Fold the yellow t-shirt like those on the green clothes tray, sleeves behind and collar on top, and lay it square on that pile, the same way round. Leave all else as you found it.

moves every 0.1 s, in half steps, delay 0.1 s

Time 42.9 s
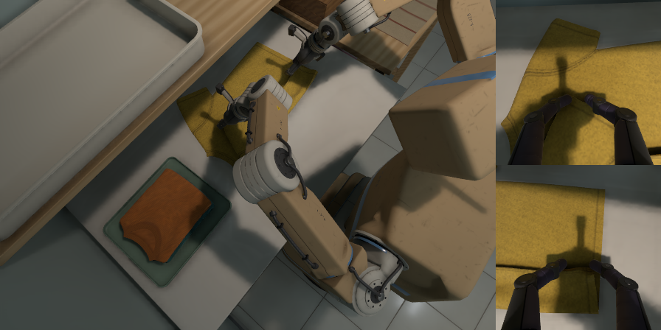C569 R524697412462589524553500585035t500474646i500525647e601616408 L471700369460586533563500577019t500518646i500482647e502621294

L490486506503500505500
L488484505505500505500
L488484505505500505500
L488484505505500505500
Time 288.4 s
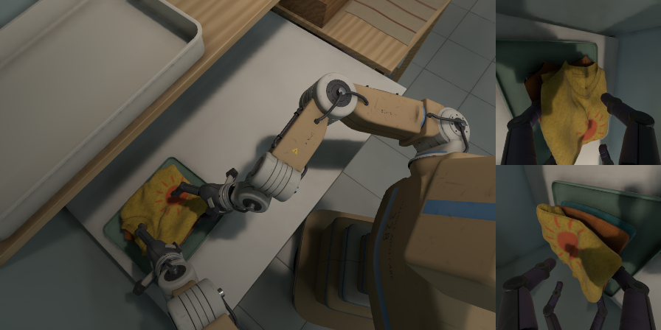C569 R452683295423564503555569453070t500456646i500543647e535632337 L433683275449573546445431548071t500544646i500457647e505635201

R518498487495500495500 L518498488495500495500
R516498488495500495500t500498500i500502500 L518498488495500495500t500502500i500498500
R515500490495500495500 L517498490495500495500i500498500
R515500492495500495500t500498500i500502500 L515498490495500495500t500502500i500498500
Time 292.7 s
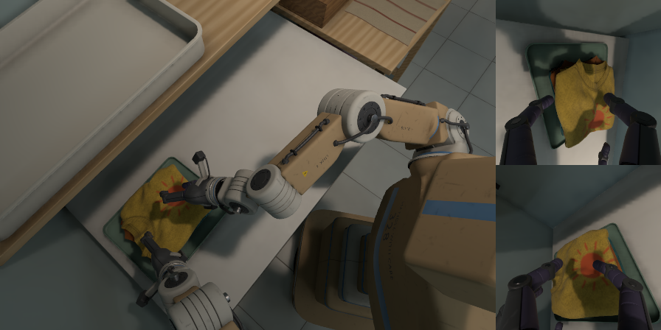C569 R446670303423560522561557555048t500467645i500531646e541620321 L440679269455580540440440552079t500548646i500453647e508630200

R483500516527484501500i500501501e489516501
R485500516527484499500t500500501e486520504
R485502516527484499500t500504499i500494499
R485502516529482500500t500501500i500498500
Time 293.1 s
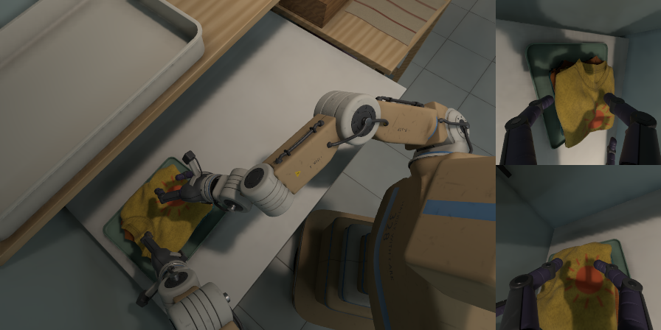C569 R442671306421556524553544572047t500468646i500531647e540623322 L440679269455580540440440552079t500548646i500453647e508630200

R485502515531482501500t500505499i500493499e490520507
R487502515531482501500t500500501i500500501e488520511
R487504515531482501500t500504499i500494499e491516510
R488504513531482501500t500500501i500499500
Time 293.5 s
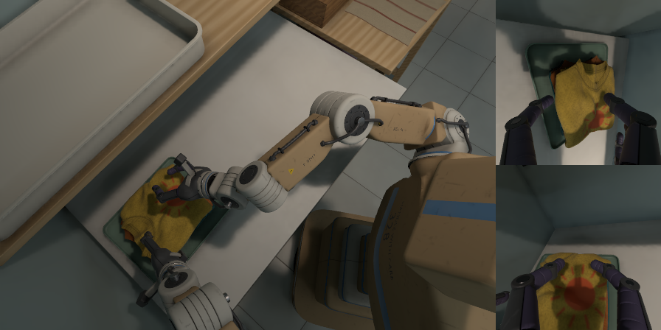C569 R438672309417550526542525587040t500470646i500527647e538625324 L440679269455580540440440552079t500548646i500453647e508630200

R488508513529482500500t500504499i500494499 L504498499
R488512513527482499500t500499500i500500501e490518514
R490516512523484500500t500502500i500501500e487522517
R493516510518488501500e488522513
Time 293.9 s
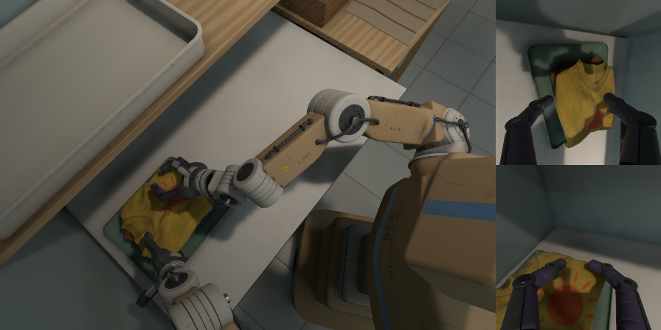C569 R435675312415546525531506595036t500472646i500525647e537627326 L440680268455580540440440552079t500548646i500453647e508630200

R496522507512492501500e486526513
R499526504506496502500e487526509
R501534504
R503536503
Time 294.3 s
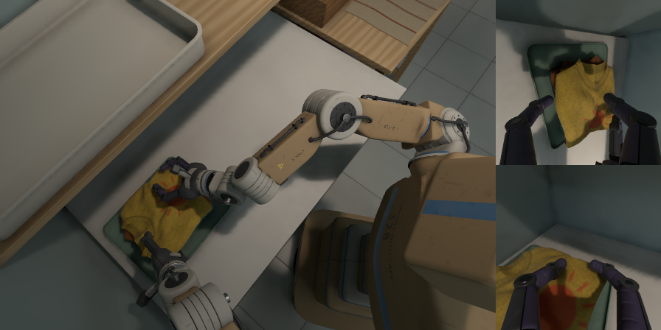C569 R434681313413544524527500596036t500474646i500526646e535631329 L440680268455580540440440552079t500548646i500453647e508630200

R504524501500500500500
hold
hold
hold
hold
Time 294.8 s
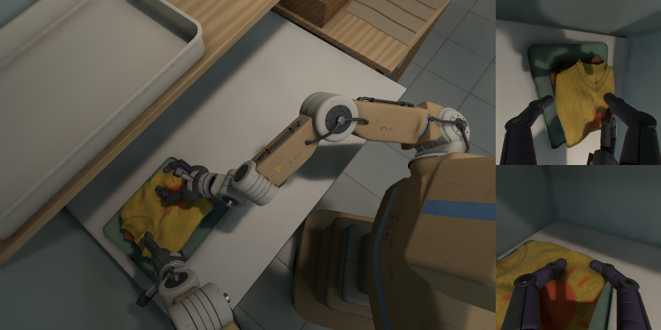C569 R434684313413544524527500596036t500474646i500526646e534633329 L440680268455580540440440552079t500548646i500453647e508630200

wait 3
R502498501
R502502501
R504504501
R504504501
R504502501
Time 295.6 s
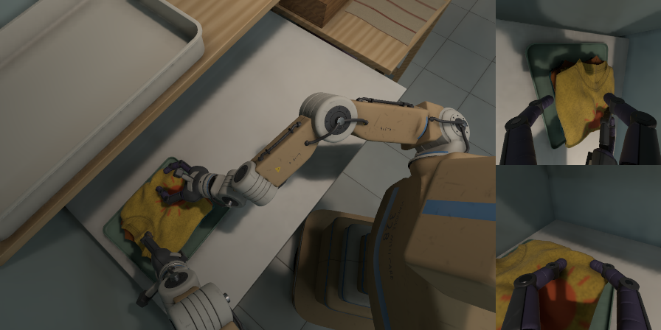C569 R434686313413544524527500596036t500474646i500526646e534634329 L440680268455580540440440552079t500548646i500453647e508630200

R504502501
R504504501
R502504501
R502504501
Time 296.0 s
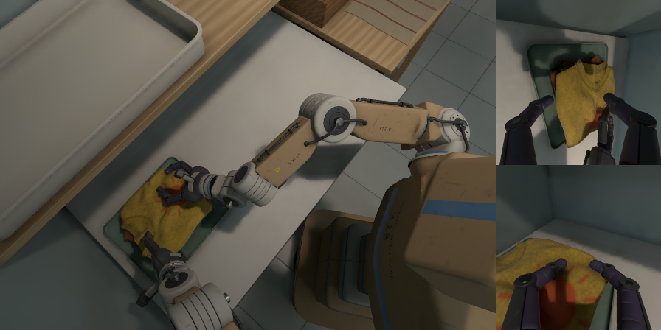C569 R434687313413544524527500596036t500474646i500526646e534634329 L440680268455580540440440552079t500548646i500453647e508630200

R504504501
R504504501
R504502501
R504502501
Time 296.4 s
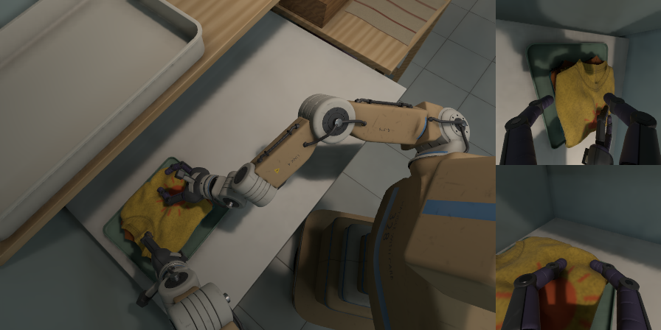C569 R434688313413544524527500596036t500474646i500526646e534635329 L440680268455580540440440552079t500548646i500453647e508630200

R504504501
R502504501
R502504501t500499500i500500501
R504504501
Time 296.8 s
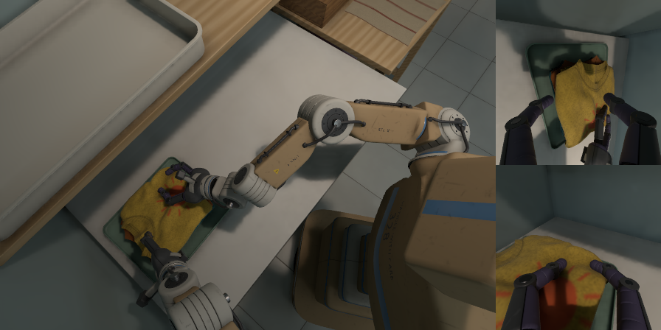C569 R434689313413544524527500596036t500474646i500526646e533636329 L440680268455580540440440552079t500548646i500453647e508630200

hold
hold
hold
hold
hold
Ri500501500
hold
hold
Ri500501499
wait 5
Rt500501500i500500501
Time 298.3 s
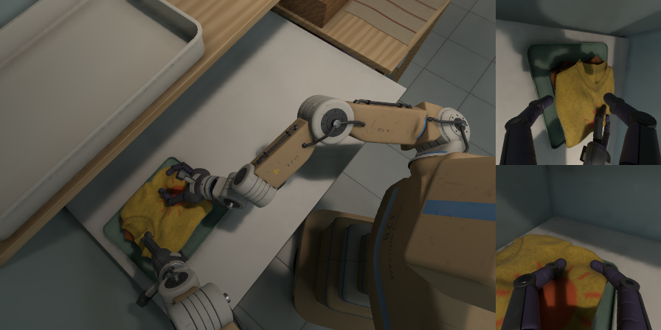C569 R434690313413544524527500596036t500474646i500526646e533636329 L440680268455580540440440552079t500548646i500453647e508630200

Rt500502500i500498500
Rt500506499i500493499
Rt500507498i500490497
Rt500505499i500493499
Ri500497500
Ri500500501
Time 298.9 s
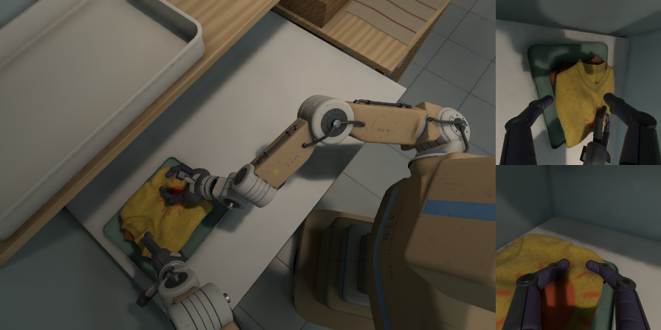C569 R434690313413544524527500596025t500479645i500520646e533636329 L440680268455580540440440552079t500548646i500453647e508630200

hold
R502496501t500501500i500501500
R502482501
R504464501i500501500
R504454501
R504454501t500500501
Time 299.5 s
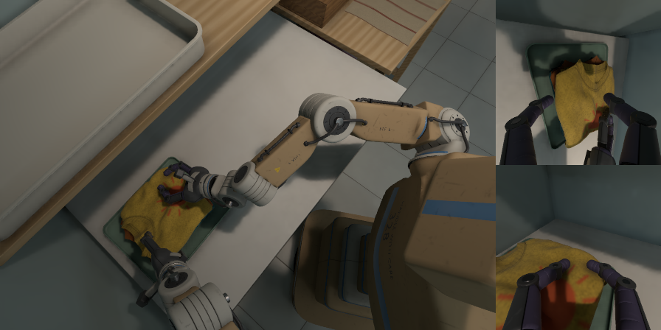C569 R434684313413544524527500596025t500479645i500521646e534633329 L440680268455580540440440552079t500548646i500453647e508630200

R506460500t500498501i500501501
R509466498t500497501i500502501
R516470496t500492500i500508501
R521474493t500497500i500502500
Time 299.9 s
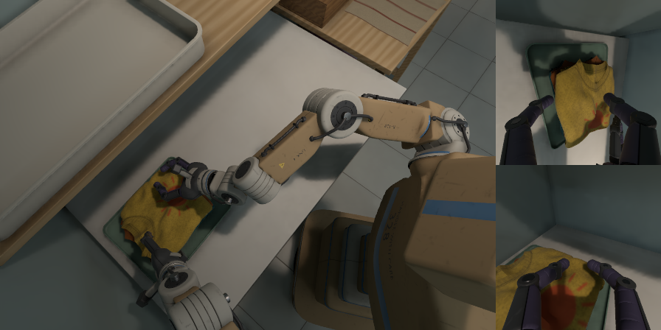C569 R435677312413544524527500596030t500476646i500523647e536629329 L440680268455580540440440552079t500548646i500453647e508630200

R525478493t500490500i500510500
R527484491t500498500i500502500
R527488491t500491500i500510500
R525492493
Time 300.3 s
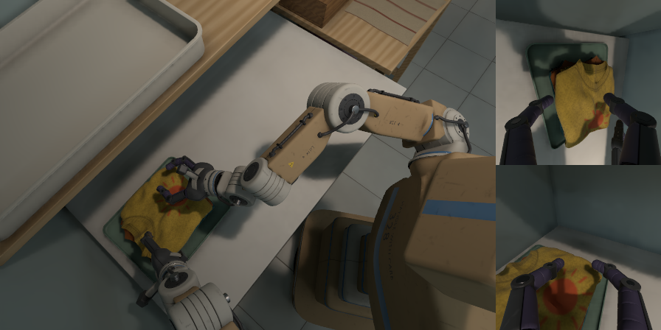C569 R440674310413544524527500596044t500469646i500529647e538625330 L440680268455580540440440552079t500548646i500453647e508630200

R518494495
hold
hold
R504498501
hold
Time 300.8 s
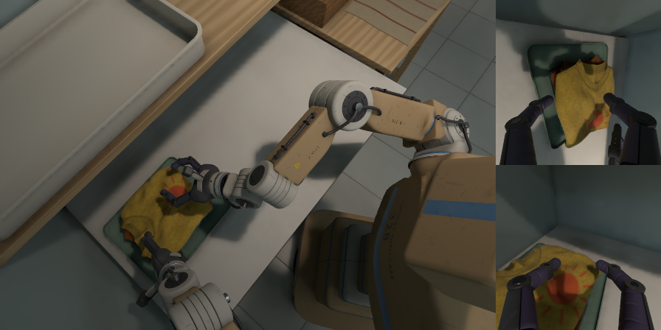C569 R442673309413544524527500596055t500464646i500536647e538624329 L440680268455580540440440552079t500548646i500453647e508630200

Rt500498500i500502500 Lt500501500i500498500
R508496502 L502496499
R512496501t500498500i500502500 L502494499t500502500i500497500
R517494499t500496500i500504500 L504492501t500503500
R519492499t500498500i500502500 L504492501i500498500
